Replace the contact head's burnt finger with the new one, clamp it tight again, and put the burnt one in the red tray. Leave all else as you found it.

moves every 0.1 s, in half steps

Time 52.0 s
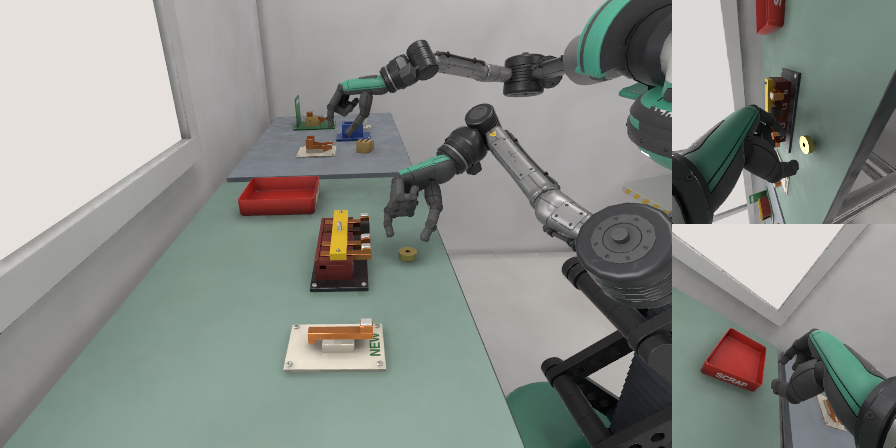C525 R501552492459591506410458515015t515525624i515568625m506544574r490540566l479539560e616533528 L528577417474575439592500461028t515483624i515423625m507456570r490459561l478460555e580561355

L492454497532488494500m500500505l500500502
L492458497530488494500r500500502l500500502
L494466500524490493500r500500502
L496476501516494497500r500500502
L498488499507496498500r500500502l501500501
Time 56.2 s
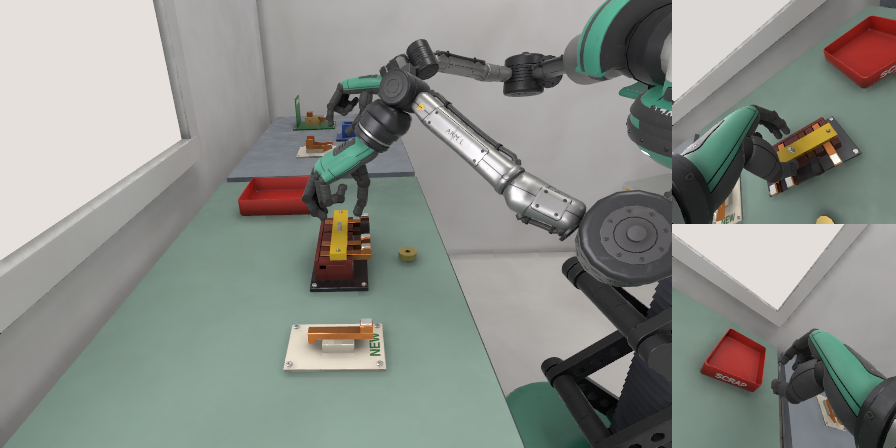C525 R501552492459591506410458515015t515525624i515568625m506544574r490540566l479539560e616533528 L499569420500600510600500493040t515480624i524425625m506425625r490459565l478461559e575554352

L492542497504498499500i500499500r500500501e508514490
L500540500l500500501
L502528501m500499500
L502516501
hold
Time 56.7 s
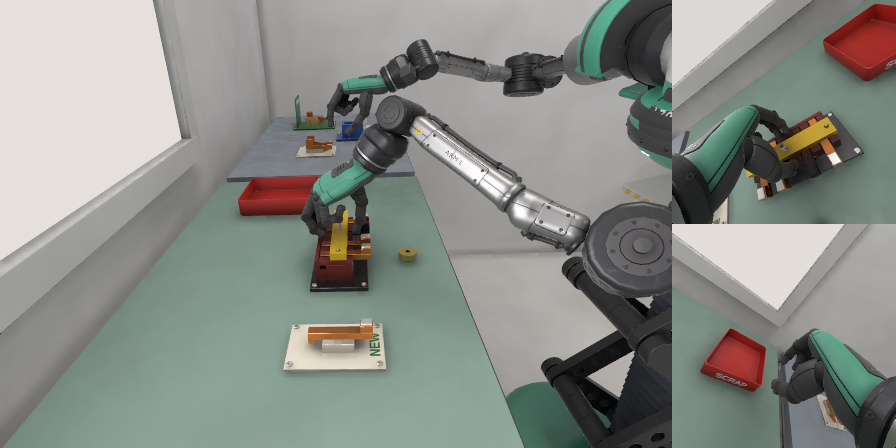C525 R501552492459591506410458515015t515525624i515568625m506544574r490540566l479539560e616533528 L498577420500599511600501494043t515482624i524423625m507424625r490460566l478461560e577557351

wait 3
Lt500495500i500505500m500504500
hold
Lt500495500i500504500m500504500
Lt500496500i500504500m500504500
Lt500496500i500504500m500504500
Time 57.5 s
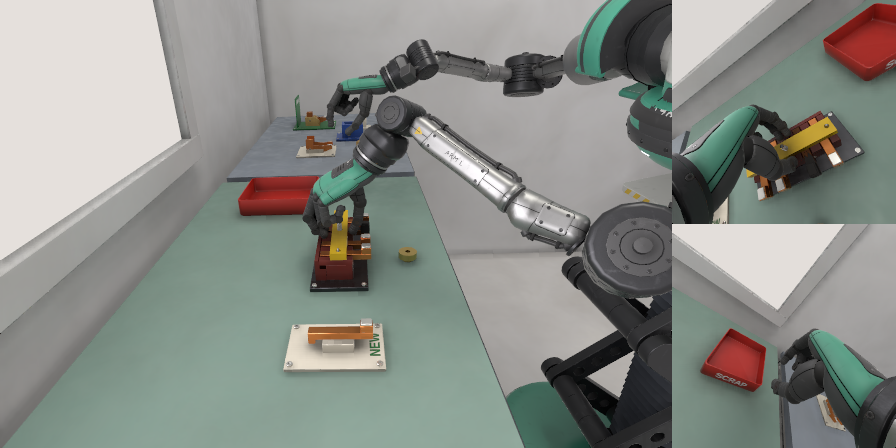C525 R501552492459591506410458515015t515525624i515568625m506544574r490540566l479539560e616533528 L498577420500599511600501494033t515477624i524429625m507429625r490460566l478461560e577557351

Lt500496500i500504500m500504501
Lt500496500i500504500m500504501
Lt500496500i500504500m500504500
Lt500501500i500504500m500505500
Li500499500m500505500
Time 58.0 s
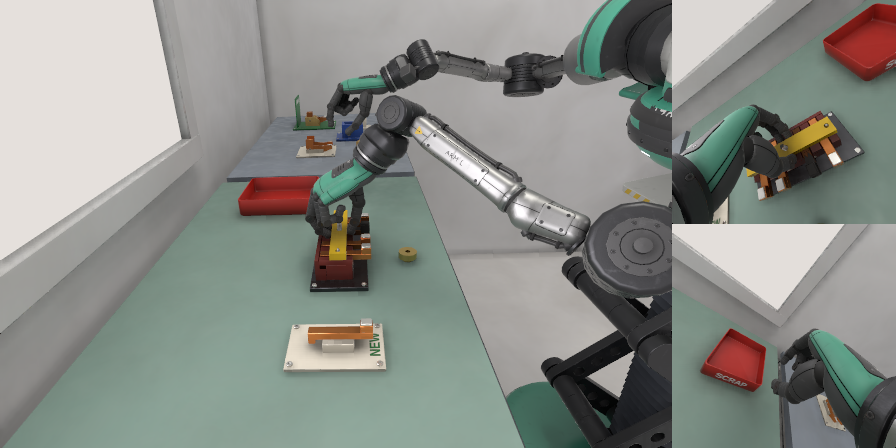C525 R501552492459591506410458515015t515525624i515568625m506544574r490540566l479539560e616533528 L498577420500599511600501494024t515474625i524435625m507434625r490460566l478461560e577557351

Lt500495499i500501500m500501500r500500499
Lt501487497i499504499m499502499r500500497l501500498
Lt501482495i499507498m499504497
Lt501484496r500500497l501500497
L500494500m500506498r500500497
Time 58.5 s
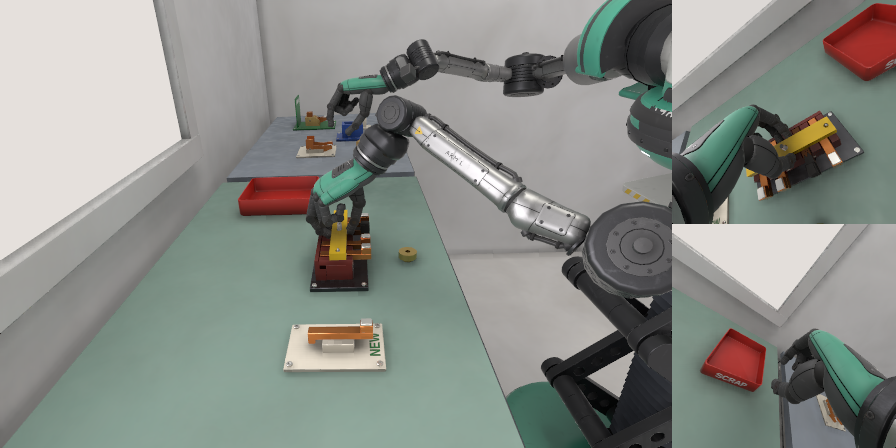C525 R501552492459591506410458515015t515525624i515568625m506544574r490540566l479539560e616533528 L498577420500599511600501494021t515471624i524435625m506435625r490460563l479461557e577557351

L500480500i499507498r500500497l501500498
L500466500t501486496m500507498r500500497l500500498
L500458500
R501500490 L501452498r500499497l500500498
R504504472 L500444494
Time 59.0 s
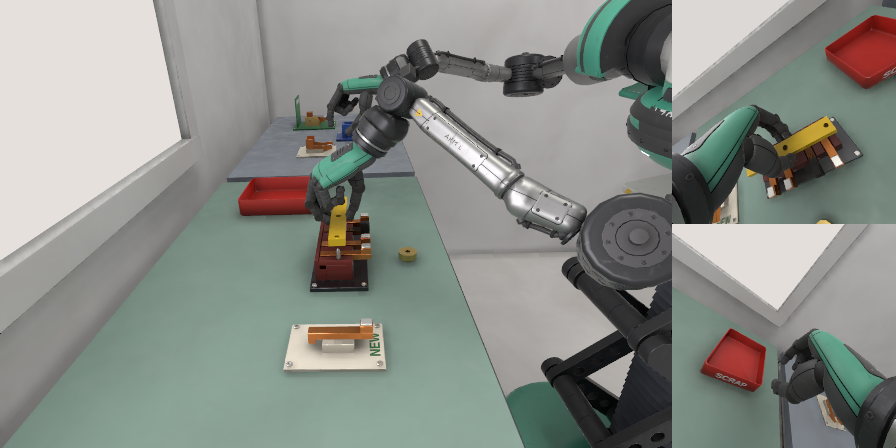C525 R501552492459591506410458515015t515525624i515568625m506544574r490540566l479539560e616533528 L498569419500599511600501494021t515471624i524435625m506435625r490460559l479461554e575554352

R509508446500498500500 L499438472501498504500r500499498l500499498e480468465
R512514419500496500500 L499442442499498510500e482464426
R513516403500496500500 L500448415497496516500r499499498e494476411
R515516397500496500500 L502452405497496516500l500499499
R515516397500496500500 L501452403497496516500
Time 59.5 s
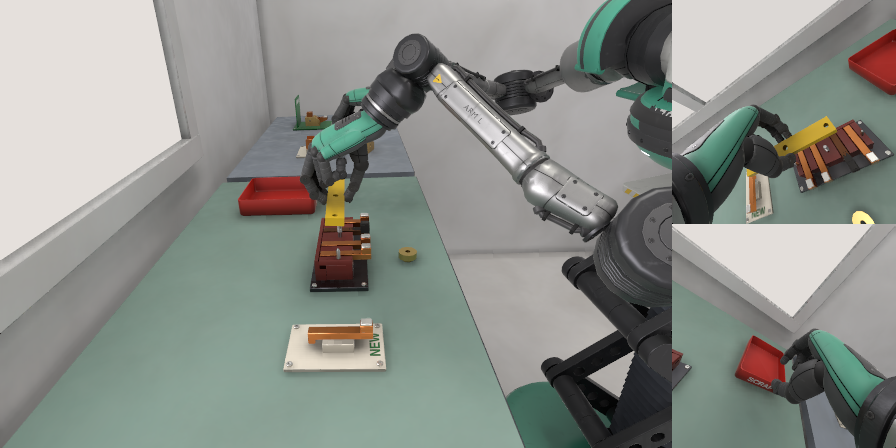C525 R504555471458591505410458512015t515525624i515568625m506544574r490540566l479539560e608543521 L498555404490599509599510496021t515471624i524435625m506435625r490458556l478459552e573548336

R515516399500496500500 L501452403497496516500r500498499l500499499
R515516399500496500500 L501454403495496515500
R515516397500496500500e454536443 L501454403495496515500e525502441
R515518397500496500500e455532442 L501452403496496518500
R513516398502496501500e457530436 L501452403496496518500
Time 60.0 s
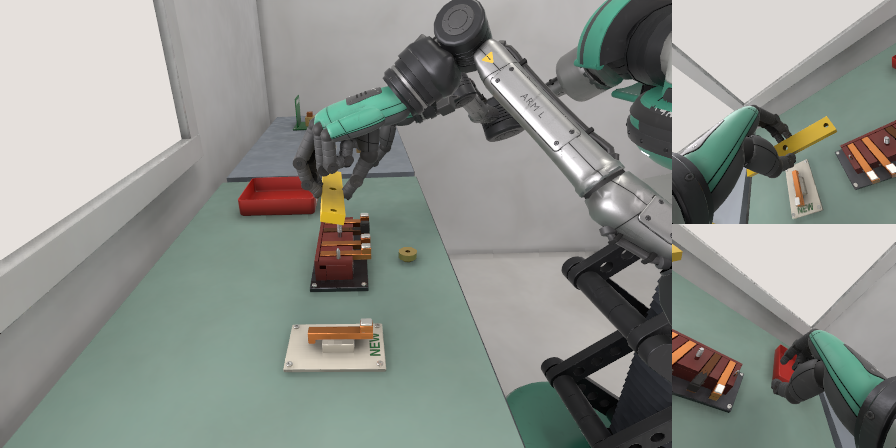C525 R508560444458591504410458509015t515525624i515568625m506544574r490540566l479539560e596554507 L497543378475597505597525499021t515471624i524435625m506435625r490457556l478458551e579549319

R514520401500496500500e462530433 L501452403496496518500
R514524407500496500500e470526436 L501452403497496516500
R510532431 L503454403497496516500
R506538466500498500500 L502452405497496516500
R503534492 L501460420495496513500
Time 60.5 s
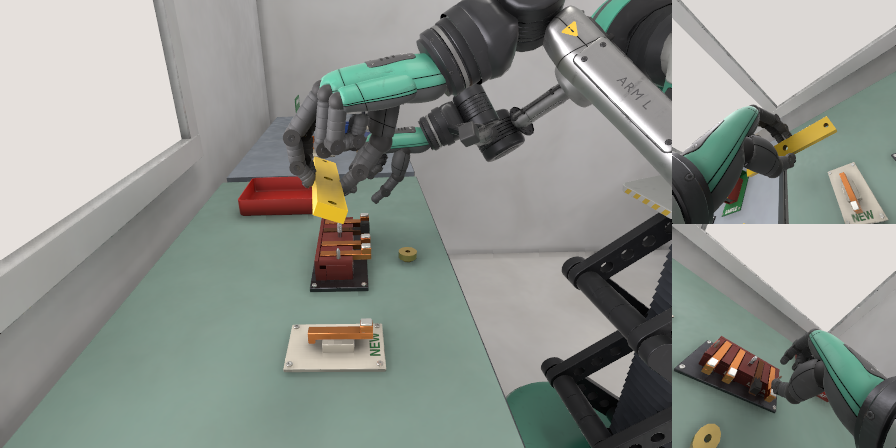C525 R511567424458591503410458507015t515525624i515568625m506544574r490540566l479539560e591561494 L496530352461592501592539502021t515471624i524435625m506435625r490457556l478458551e589546303

R501516503 L502468441496498511500
L502480465497498508500
hold
hold
hold
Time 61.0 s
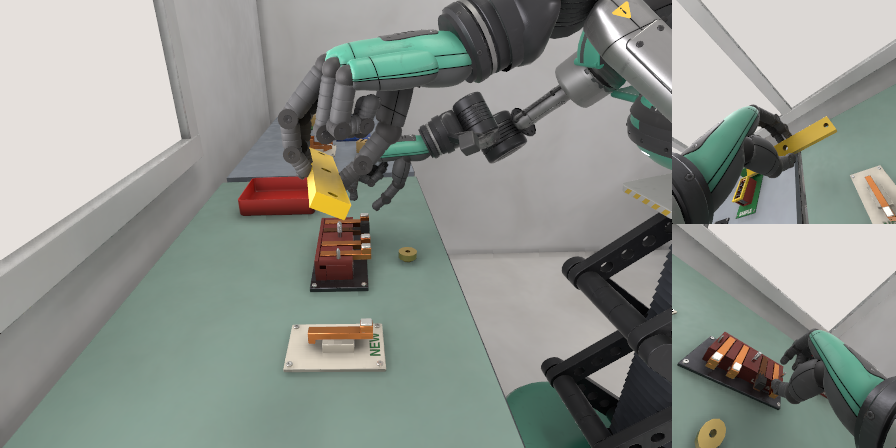C525 R511569424458591503410458507016t515525624i515568625m506544574r490540566l479539560e592562494 L496526343456590499590544502021t515471624i524435625m506435625r490457556l478458551e592544299

hold
hold
R499516496500498500500
R497534490500496500500
R498544489498494499500
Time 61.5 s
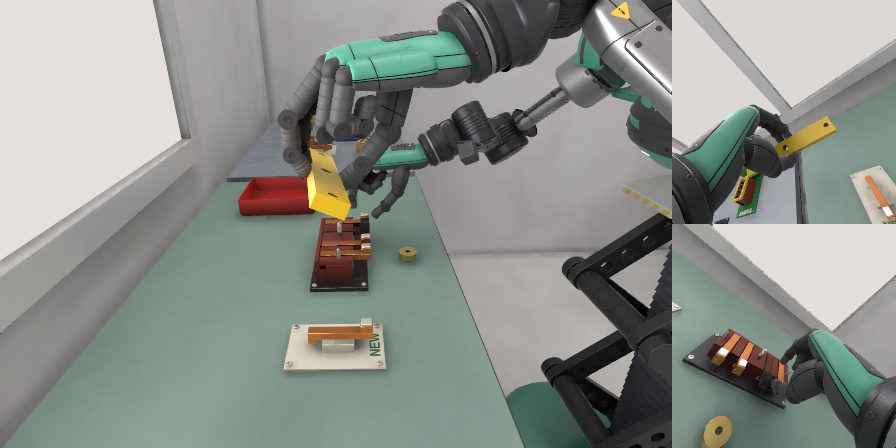C525 R510573423458591502409458505016t515525624i515568625m506544574r490540566l479539560e593563494 L496526343456590498590544502021t515471624i524435625m506435625r490457556l478458551e592544299

R500544489498494499500
R500536494 L500498500
R501526498
R502516501
hold
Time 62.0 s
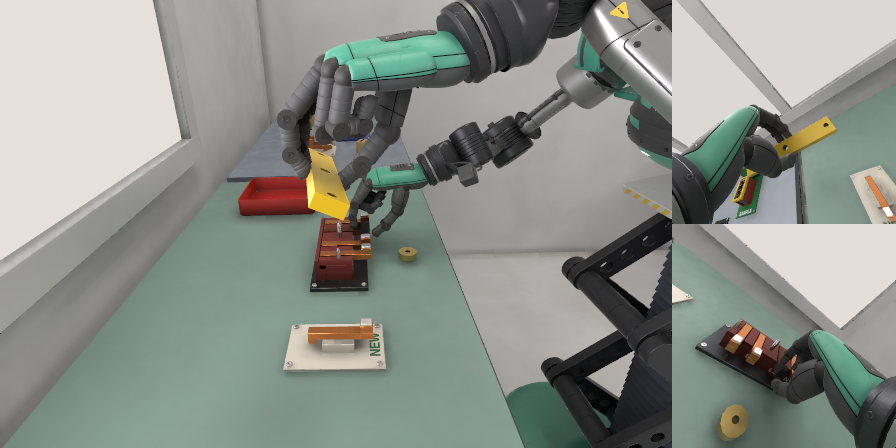C525 R511581422458591500409458503016t515525624i515568625m506544574r490540566l479539560e595565494 L496526343456590499590544502021t515471624i524435625m506435625r490457556l478458551e592544299

hold
R500498500
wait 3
Rt500502500i500499500
Rt500504500i500497500
Rt500504500i500496500
Rt500504500
Rt500503500i500496500
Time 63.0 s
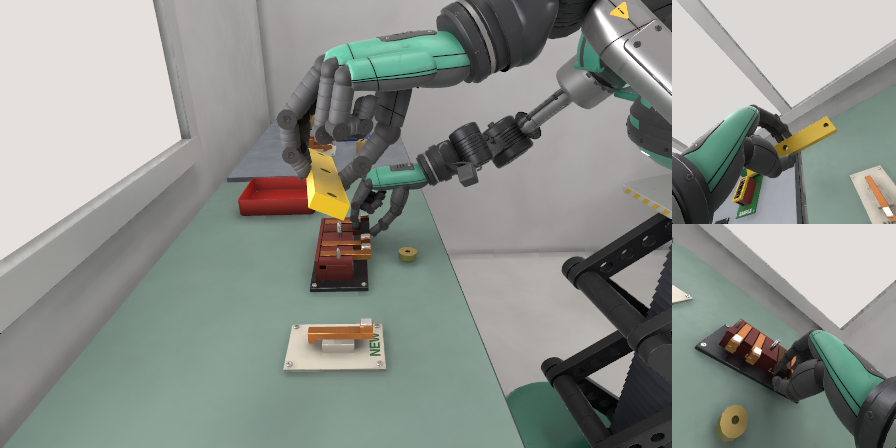C525 R511581422458591500409458503010t515529624i515564625m506543574r490540566l479539560e595565494 L496526343456590499590544502021t515471624i524435625m506435625r490457556l478458551e592544299

Rt500503500i500496500
Rt500503500i500496500
Rt499500500i500499500
Rt500505498i501495498m500500499r500500499l500500499
Rt501510497i502490497m500500497r500500497l500500497
R500498500t502512496i502488496
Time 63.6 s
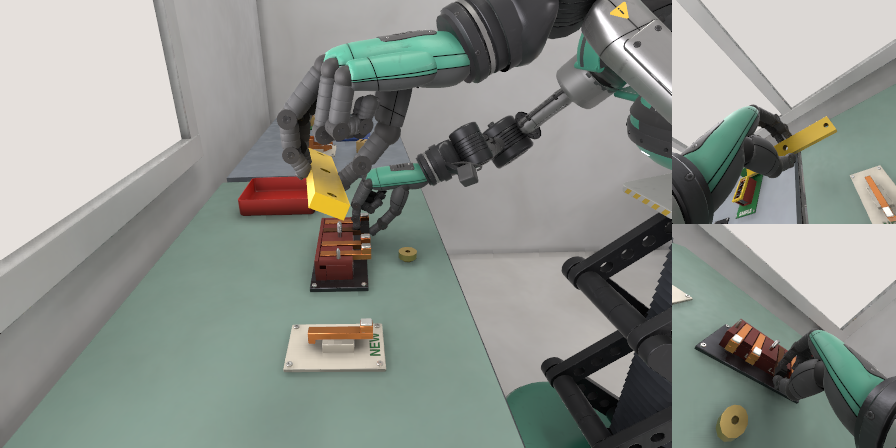C525 R511581422458591500409458503006t515532624i516561625m507544573r490540564l479539558e595565494 L496526343456590498590544502021t515471624i524435625m506435625r490457556l478458551e592544299

R500488500t501511497m500500497r500500497l501500497e492492504
R500476500t501511497m500500497r500500497
R500458500m500500497l501501498
R499446504500502500500m500500497r500500497l500500498
R483442524500508500500
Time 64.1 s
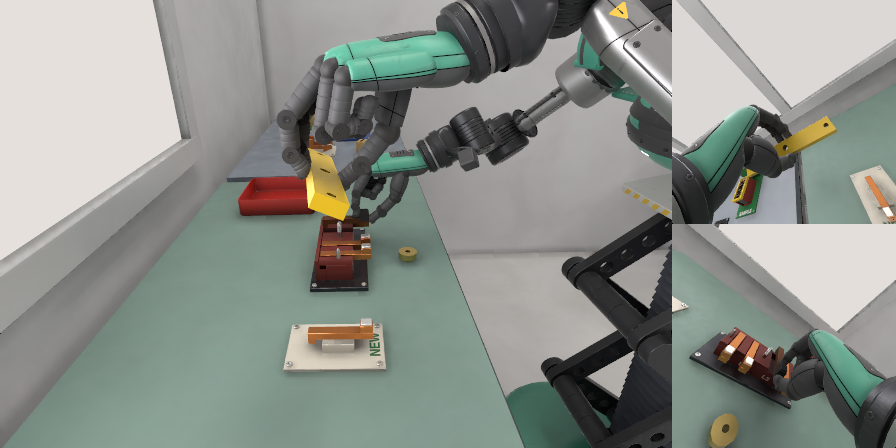C525 R510573422458591501409458504005t515532624i516561625m507544568r491540560l479540555e593563494 L496526343456590498590544502021t515471624i524435625m506435625r490457556l478458551e592544299

R466450547500514500500m500500497r499501497l500500498
R447470570501520503500
R439490582501524503500m500500497l500501498e491482514
R435500587499526502500e492482512 Lt502486496
R435502587499526502500t502511497m500501498r500501499l500501499e491484507
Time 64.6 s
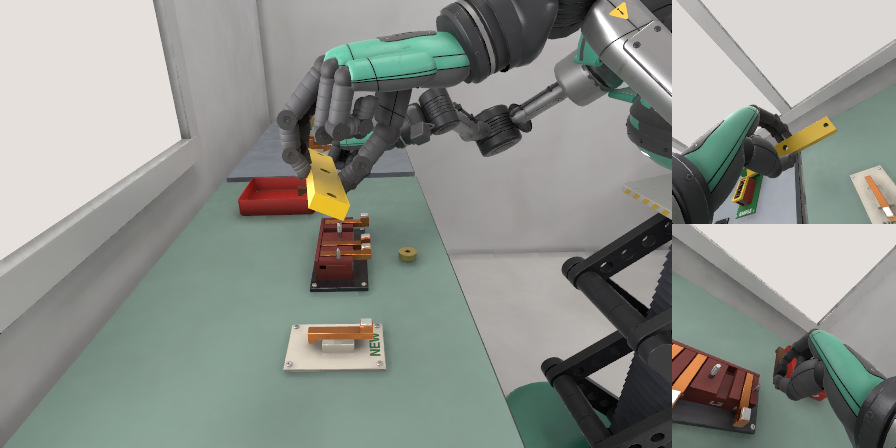C525 R497567440459591509411458520005t515532624i516561625m507544564r490541557l478541552e589558496 L496526343456590498590544502021t515471624i524435625m506435625r490457556l478458551e592544299

R438502586501526503500e489486502
R437502588501526503500
R435502587501526503500r500501499l500501499
R435500587501526503500
R436500585501526503500
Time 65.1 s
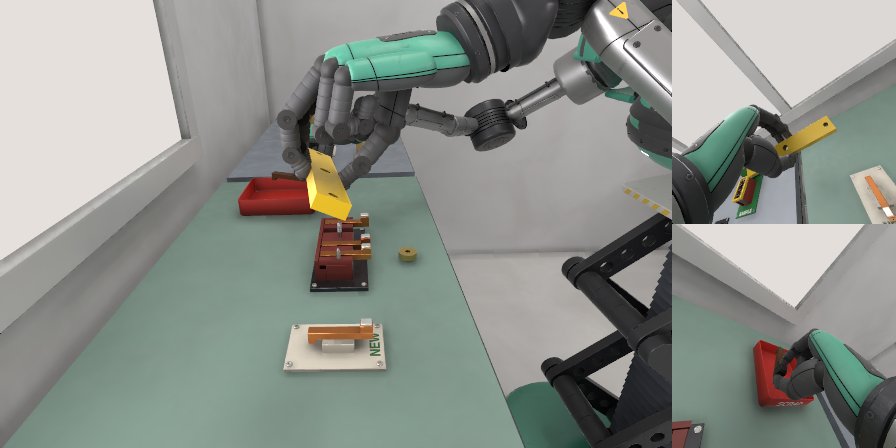C525 R481569461461590518418457538006t516532624i516561625m507545563r490542556l478542551e585555495 L496526343456590498590544502021t516471624i524435625m506435625r490457556l478458551e592544299

R436502585501526503500
R436504584501526504500e468474478
R443510577501524503500
R464522549501516503500
R485534518
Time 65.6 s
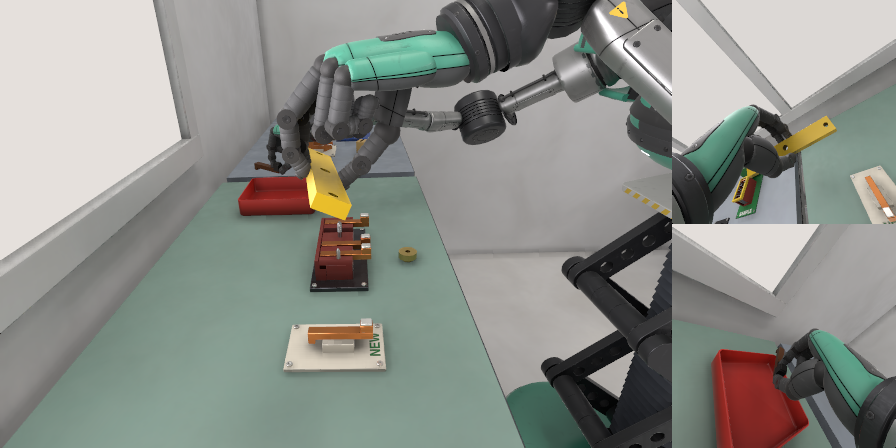C525 R465571483465590526429456555006t516532624i516561625m507545563r490542556l478542551e578549489 L496526343456590498590544502021t516471624i524435625m506435625r490457556l478458551e592544299

R499526502
hold
hold
hold
hold
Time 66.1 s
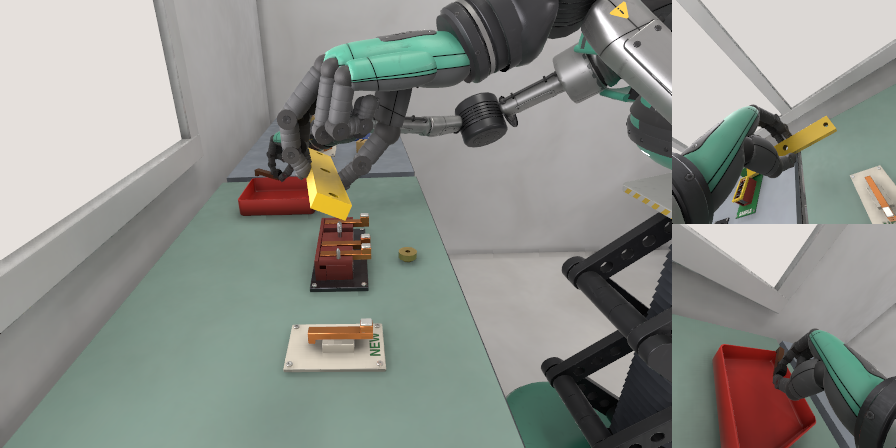C525 R464576484465590527430456555006t516532624i516561625m507545563r490542556l478542551e578550489 L496526343456590498590544502021t516471624i524435625m506435625r490457556l478458551e592544299

R502500501500506500500
R506500502500514500500
R509500505500524500500
R513504507500530500500
R513514507502530501500
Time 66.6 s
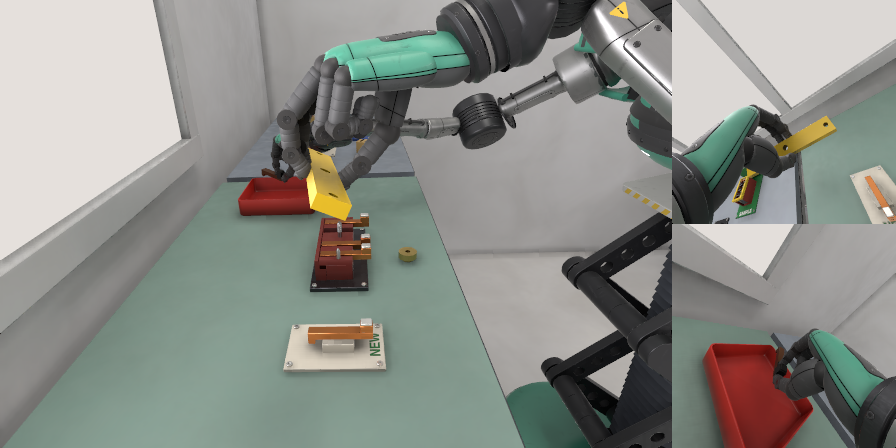C525 R466577485470590533441456567006t516532624i516561625m507545563r490542556l478542551e576550484 L496526343456590498590544502021t516471624i524435625m506435625r490457556l478458551e592544299

R510526508502526501500
R504538506500516500500
R502546501
R502540501 Lt500487496
R502528501
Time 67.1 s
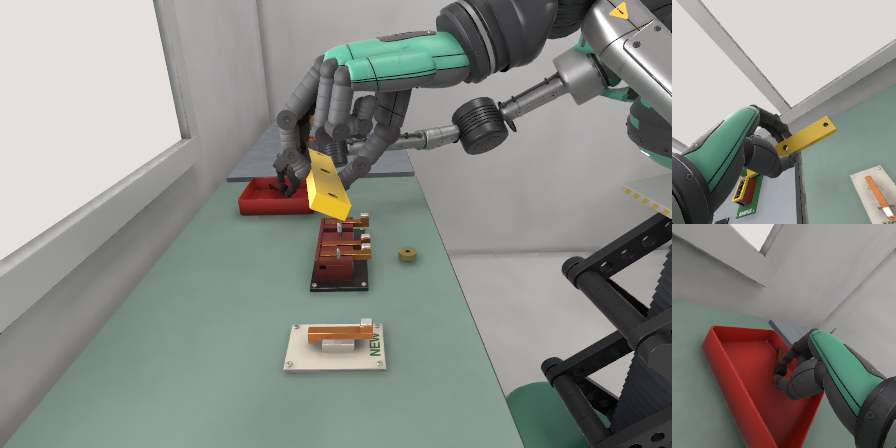C525 R467587486474590536447456573006t516532624i516561625m507545563r490542556l478542551e575551478 L496526343456590498590544502021t515472624i524435625m506435625r490457556l478458551e592544299

R500512500
hold
hold
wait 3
R500496500
hold
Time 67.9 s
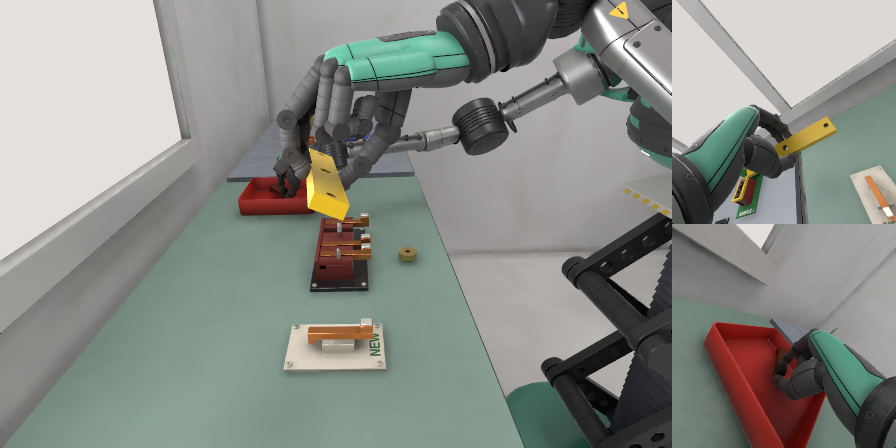C525 R467588486474590536447456573006t516532624i516561625m507545563r490542556l478542551e575551478 L496526343456590498590544502021t515472624i524435625m506435625r490457556l478458551e592544299

hold
hold
Rt501506499i501495499
Rt500501500i500499500
R500496500t500499500i500501500
R500492500t500498500i500501500 Lt502486497m499507497
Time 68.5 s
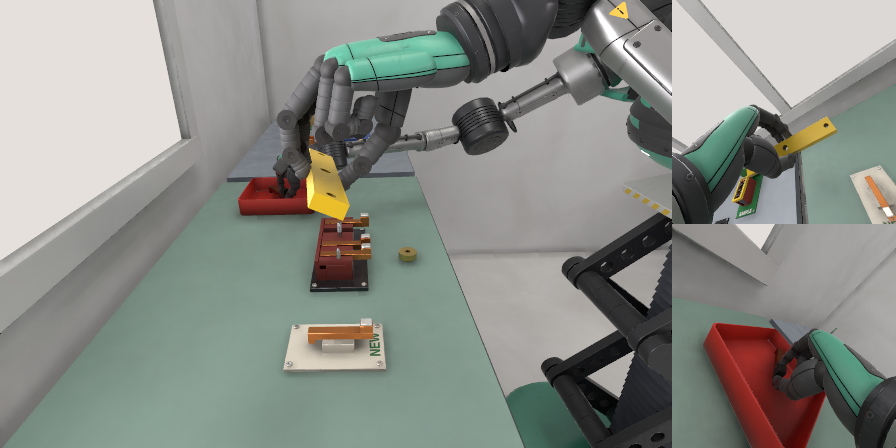C525 R467588486474590536447456573008t516531624i516562625m507545563r490542556l478542551e575551478 L496526343456590498590544502021t515472624i524435625m506435625r490457556l478458551e592544299

R502478501t500498500i500502500
R502462501t500497500i500503500
R502438501t500496500i500504500m500498503r500500503l501498503e494482517
R503418497i500504500m500498504r500499504l500499503
R509414475500496500500m500498507r500498507l501498506
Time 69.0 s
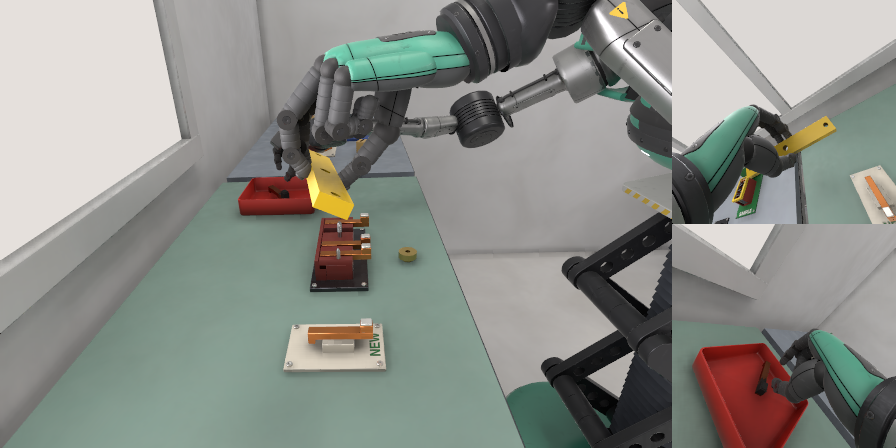C525 R467573485473590536447455572014t515526624i516567625m507543567r490542559l478541553e574548481 L496526343456590498590544502021t515472625i523435625m506436625r490457556l478458551e592544299

R517424451498490499500i499502500m500500506l500499504
R524454426498484499500m499501506r500500504l500500502
R530482409497482501500t500499500m499500502r500500502l500500502
R532500399497480501500m500500502r500500502
R532500399497480501500m500501502e506516489
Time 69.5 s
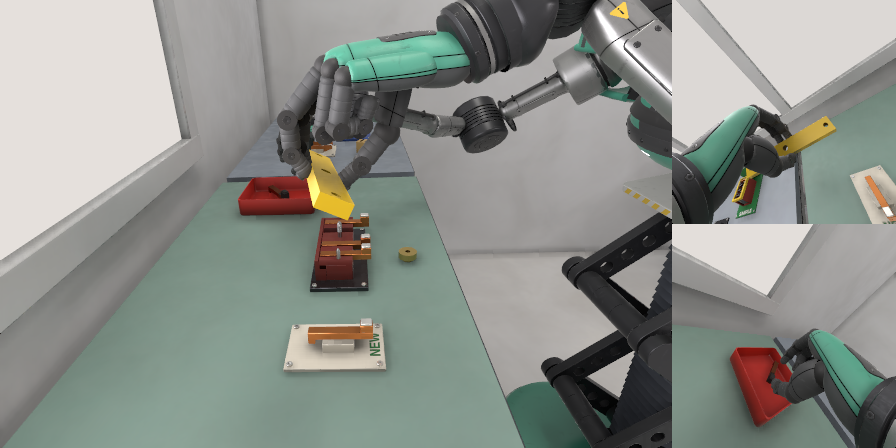C525 R474565463468590529437456564015t515526624i515569625m506543573r490541565l478540558e575551480 L496526343456590498590544502021t515472625i523435625m506436625r490457556l478458551e592544299

R531500401498478499500r500500501l501500501
R531500401496478499500
R532500399496478499500
R534500399496480501500l500499501
R532500399497480501500 Lt500486496
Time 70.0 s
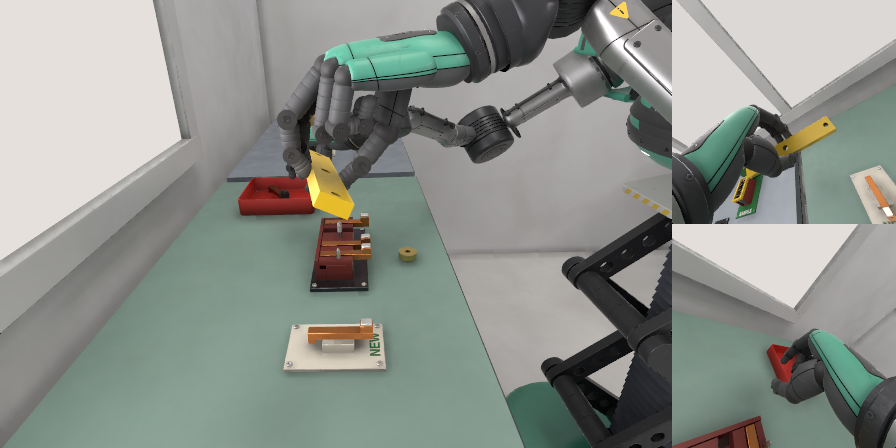C525 R483565437462591520426458552016t515526624i515569625m506544574r490541566l479539559e576555475 L496526343456590498590544502021t515472625i523435625m506436625r490457556l478458551e592544299

R531502401497480501500e498508470
R531500401497478501500e497504471
R531500401496478501500e499504468
R532500399496478499500
R531500401498480499500
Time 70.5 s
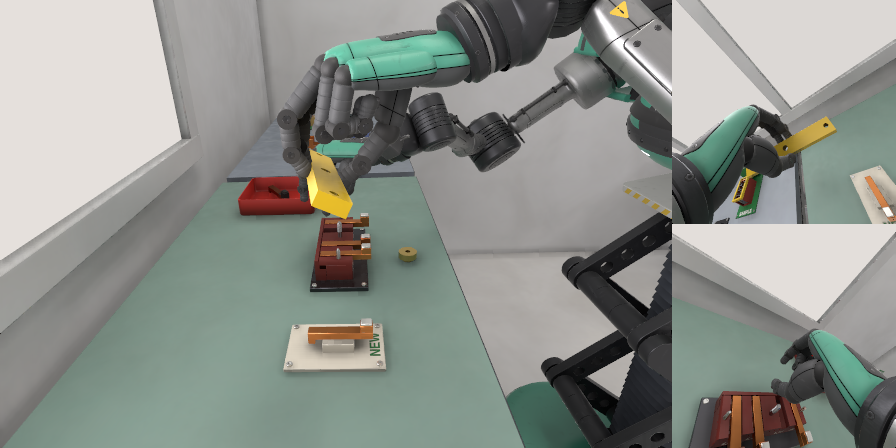C525 R491565410459591510417459538016t515526624i515569625m506544574r490541566l479539560e576557466 L496526343456590498590544502021t515472624i523435625m506435625r490457556l478458551e592544299

R531500401497480501500
R531500401496478501500
R531500401496478501500e500498460
R531500401497478501500e498494459
R531500401497480501500e493484461
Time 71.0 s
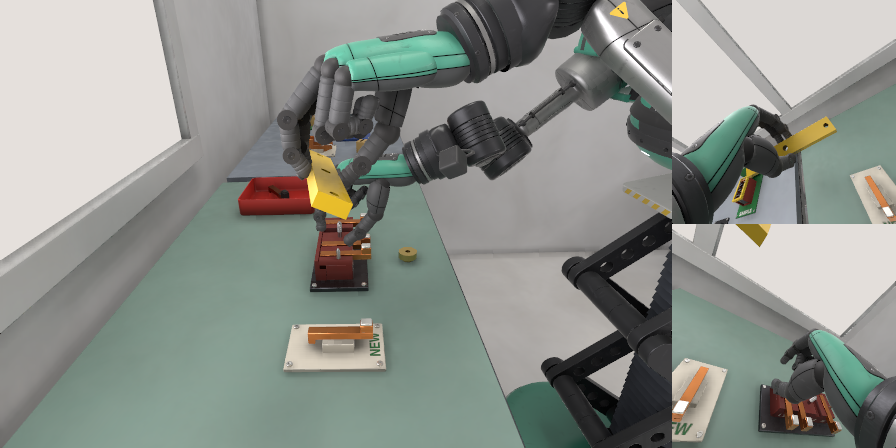C525 R498565386458591501412459524016t515526624i515569625m506544574r490541566l479539560e576557454 L496526343456590498590544502021t515472624i523435625m506435625r490457556l478458551e592544299

R531500401496480501500e482468468
R530498403496480501500e473452474
R529504406496480501500e473448474
R523528423497482501500e482460479
R516554448498488499500e490476486
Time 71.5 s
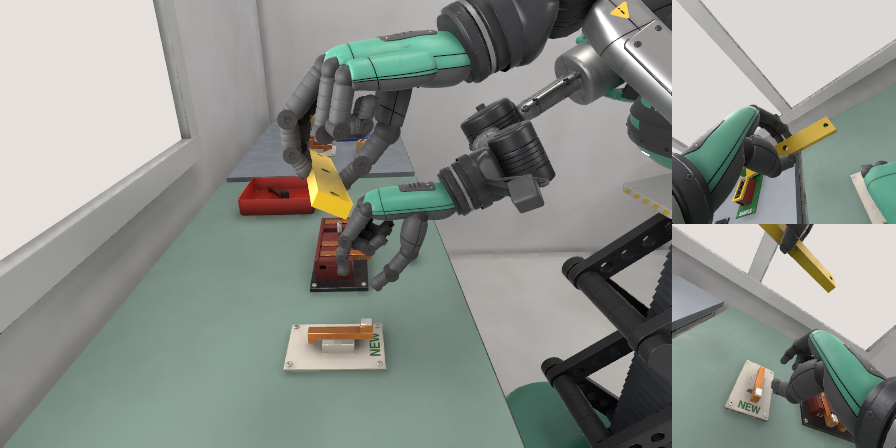C525 R506569359457590490410458509016t515526624i515569625m506544574r490541566l479539560e571546446 L496526343456590498590544502021t515472624i523435625m506435625r490457556l478458551e592544299

R509558475e493484495
R503546492498498499500e495488502
R499524502e496494505
R499508502
hold
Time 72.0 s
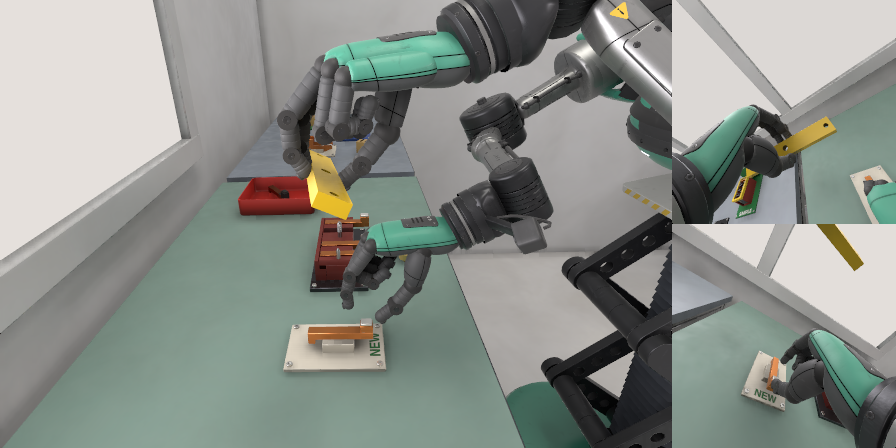C525 R507577357458590489409459508016t515526624i515569625m506544574r490541566l479539560e570544445 L496526343456590498590544502021t515472624i523435625m506435625r490457556l478458551e592544299

hold
hold
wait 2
R501508503500494500500
R502516505500490500500e495496521
R502522507500490500500e493492521
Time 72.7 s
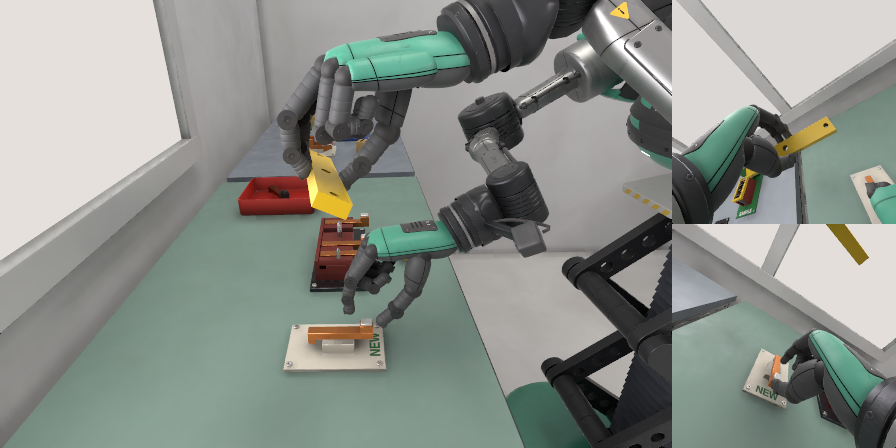C525 R507579358458590487409458504016t515526624i515569625m506544574r490541566l479539560e569544447 L496526343456590499590544502021t515472624i523435625m506435625r490457556l478458551e592544299

R501522504500492500500e493492514
R501524503e498500506
R499520502
R500512500
hold
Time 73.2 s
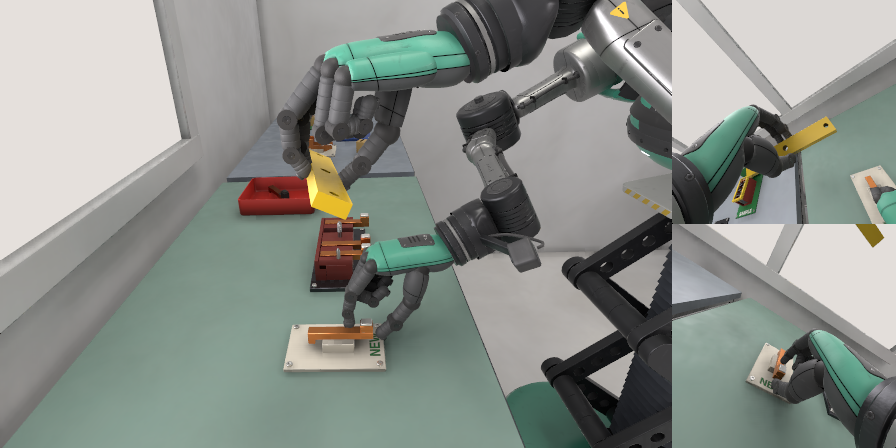C525 R507584358459590486409459501016t515526624i515569625m506544574r490541566l479539560e569543449 L496526343456590499590544502021t515472624i523435625m506435625r490457556l478458551e592544299

hold
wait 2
R504500499500502500500
R507500498500504500500
hold
hold
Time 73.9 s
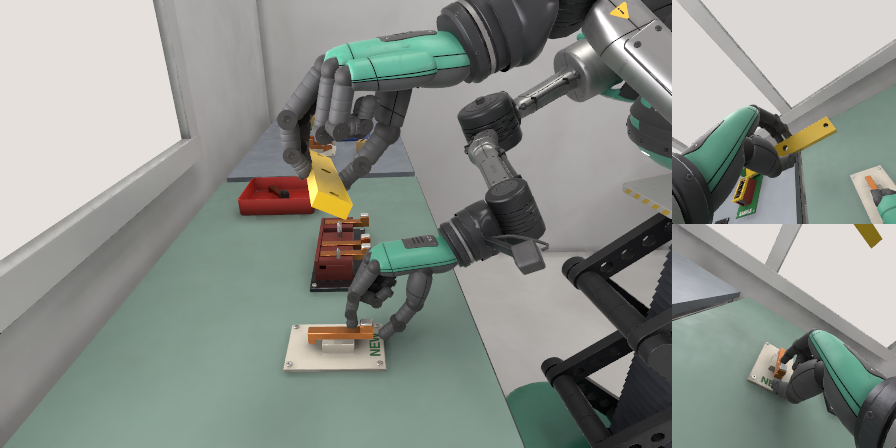C525 R508584358459590487409459503016t515526624i515569625m506544574r490541566l479539560e569544448 L496526343456590499590544502021t515472624i523435625m506435625r490457556l478458551e592544299

hold
Rt500504500i500495500
hold
Ri500495500
Rt500503500i501494500
Rt500503500i501494500
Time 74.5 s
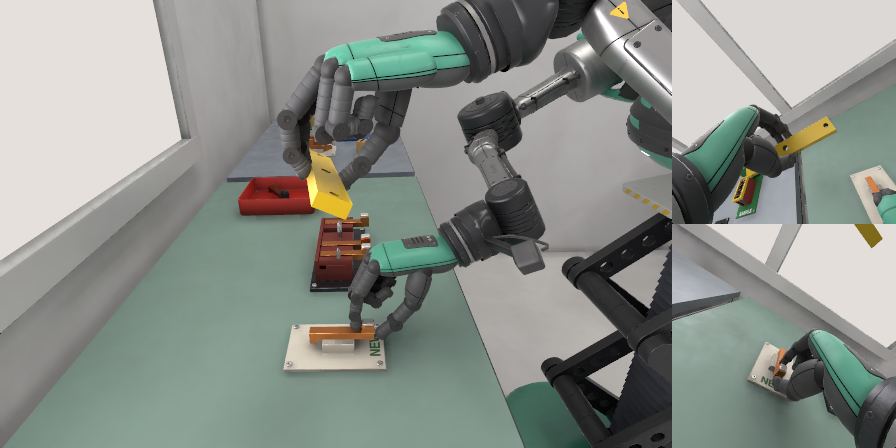C525 R508584358459590487409459503008t515530624i516562626m506544574r490541566l479539560e569544448 L496526343456590499590544502021t515472624i523435625m506435625r490457556l478458551e592544299

Rt500503500i500500499 Lt500486496m501506498
Rt500501500i500497499
Rt500505499i501492498m500500498r500500499l500501499
Rt501510497i502487496m500500497r500500497l501500497
Rt501512496i502487496m500500497l501501497
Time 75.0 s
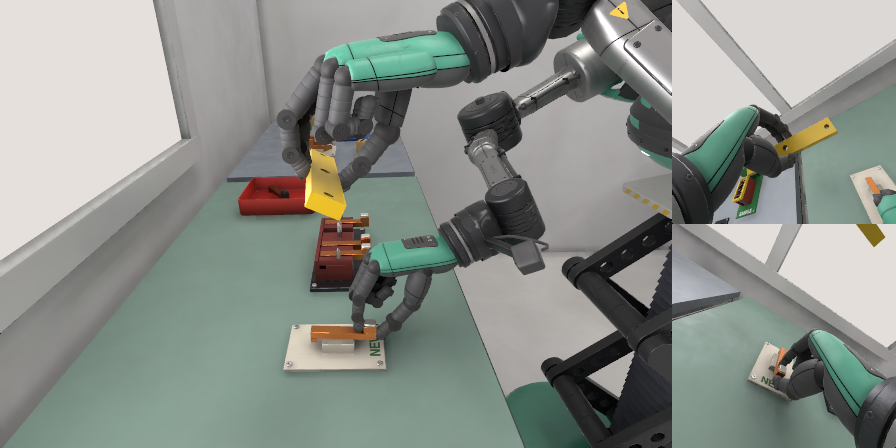C525 R508585358459590487409459503006t516531624i516559625m506544572r490541564l479539558e569544448 L496526343456590499590544502021t514472624i524436625m507435625r490457556l478458551e592544299

R502490501t501513496i502488496m500500497r500500497
R502474501m500500497r500500497l501500498
R501448504m500500497l500500498
R501420509m500500497r500500497l500500498e485470514
R502420535498500499500e483470541
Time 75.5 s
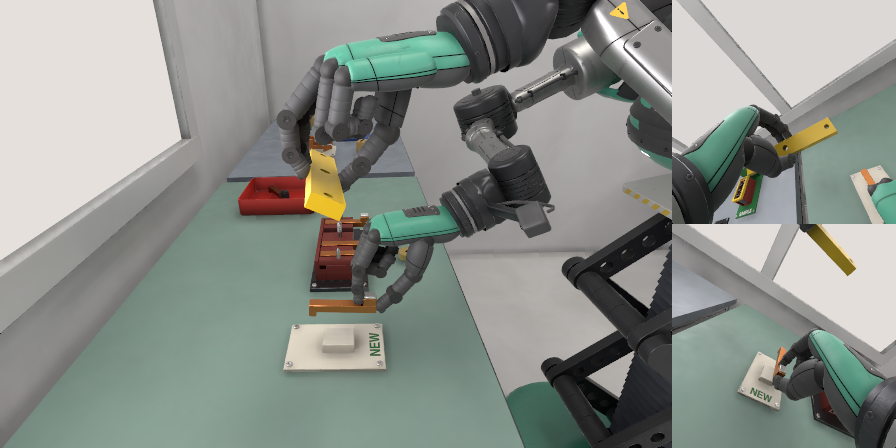C525 R508572359459590486409459503005t516531624i516559625m506544568r490540560l479540554e567540450 L496526343456590499590544502021t514472624i524436625m507435625r490457556l478458551e592544299

R504448573496500499500m500500497r500501497l500501498e487486578 Lt502486496
R504474603494500498500e497500605
R503486616495502496500m500500497l500501498e508502615
R505490616495502496500m500500497r499501498e519500615
R506494615495500496500e528498614
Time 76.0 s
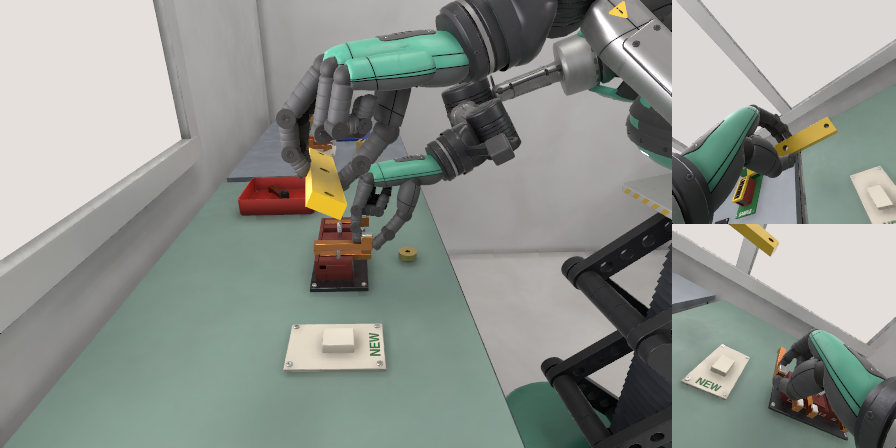C525 R509566386461590482408461505006t516531624i516559625m506544563r490542557l478541552e567539475 L496526343456590499590544502021t515472624i524436625m507435625r490457556l478458551e592544299

R506494615495500496500m500501499r500501499l500501499e535494612
R506492615495500496500e544490609
R504492614495500496500e551486603
R505492612495500496500e557480597
R504502595495502496500e555484579
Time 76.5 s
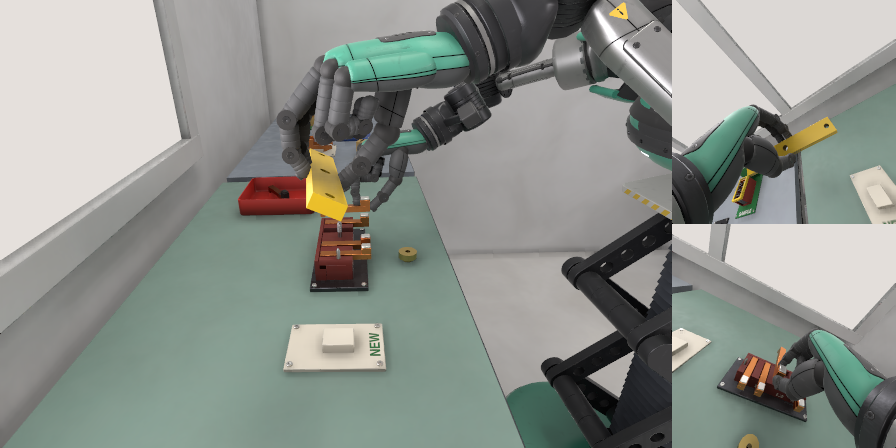C525 R510565415464591478407465507006t516531624i516559625m506545563r490542556l478542551e579536503 L496526343456590499590544502021t515472624i524436625m507435625r490457556l478458551e592545299

R504516567
R501532539
R500540517
R501532504
R500516500500500500500
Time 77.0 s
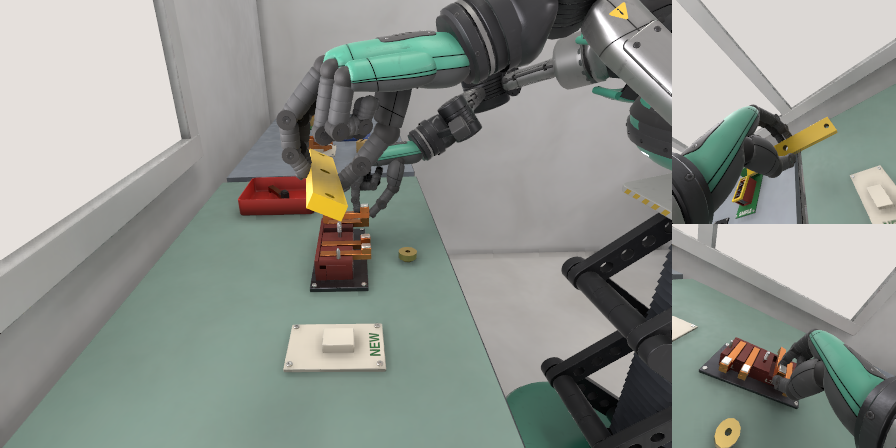C525 R510573423465591478406466508006t516531624i516559625m506545563r490542556l478542551e587537510 L496526343456590499590544502021t515472624i524436625m507435625r490457556l478458551e592544299

R501502498
hold
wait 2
Lt503486496m499507497
hold
hold
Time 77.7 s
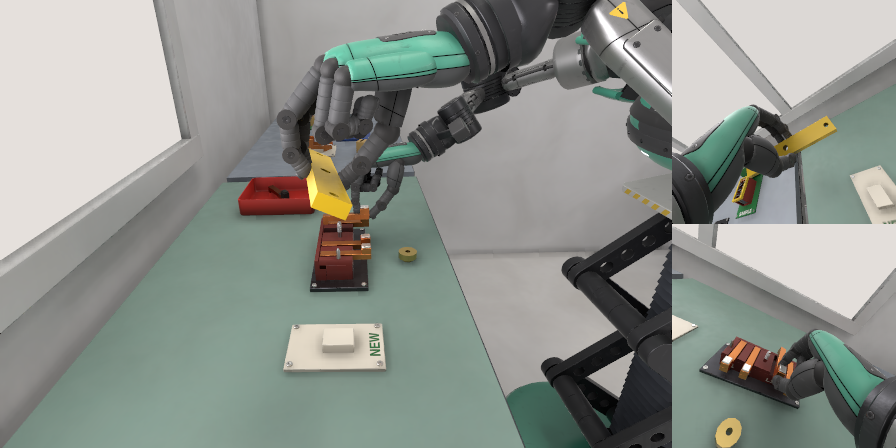C525 R510573422465591477406466508006t516531624i516559625m506545563r490542556l478542551e587537510 L496526343456590498590544502021t516472624i524435625m507436625r490457556l478458551e592544299

R501500498503500497500
R501504496508502494500
R501508496
R501512498
R500512500
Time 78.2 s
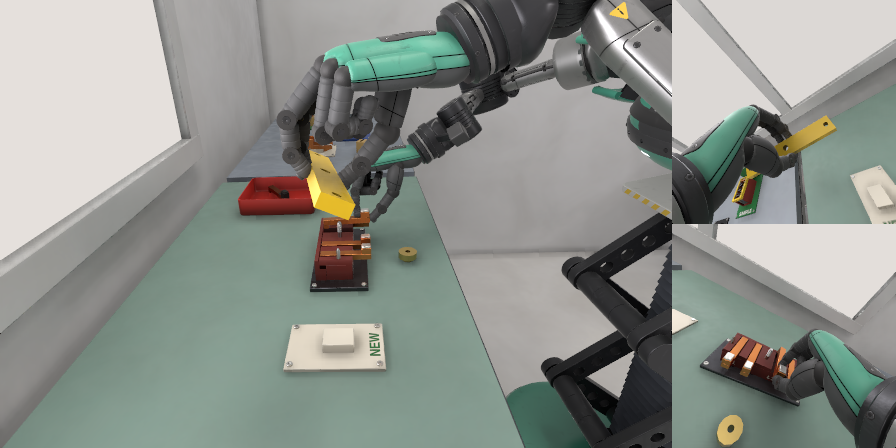C525 R510575422467592481406468507006t516531624i516559625m506545563r490542556l478542551e585538508 L496526343456590499590544502021t516472624i524435625m507436625r490457556l478458551e592544299

R502510501
R502506501502500501500t502513496i501489497r499501500 Lt500486496m499506498
R501504503504500499500
R500506500508500501500
R501510498511500504500
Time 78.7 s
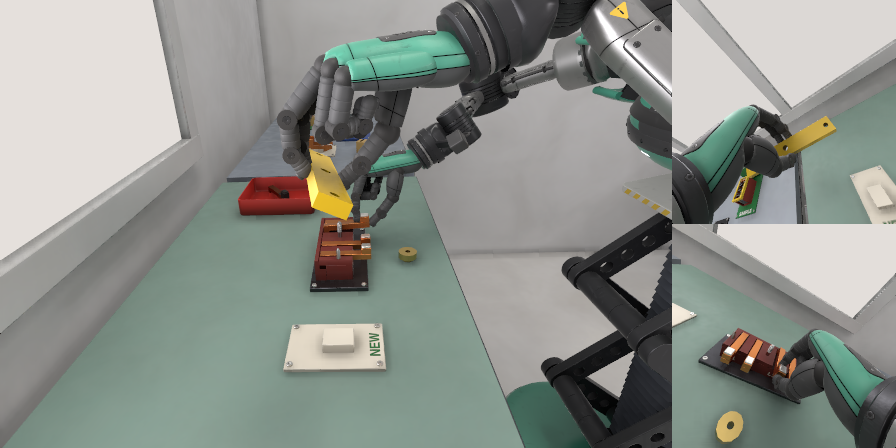C525 R510577422467593484406468506006t516532624i516560626m506545563r490543556l478542551e585538508 L496526343456590498590544502021t515472624i524435625m506435625r490457556l478458551e592544299

R501510496513500505500
R501510496511500504500e491500490
R499510496507500505500e494498494
R499508497502500505500
hold
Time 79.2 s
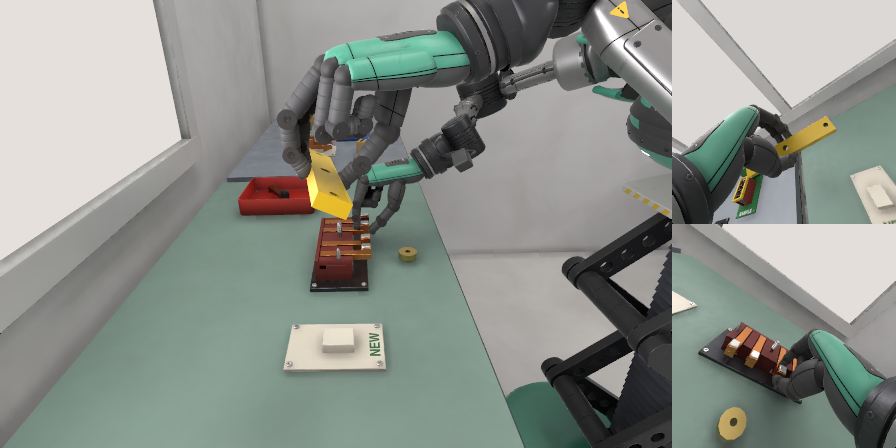C525 R510580421463593491407463503005t516532624i516559626m506545563r490543556l478542551e583539505 L496526343456590499590544502021t515472624i523435625m506435625r490457556l478458551e592544299

hold
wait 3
Rt500506498i501494498
R497498501t500499500i500499500
Ri500501500
R500494500t500499500i500502500 L501500503
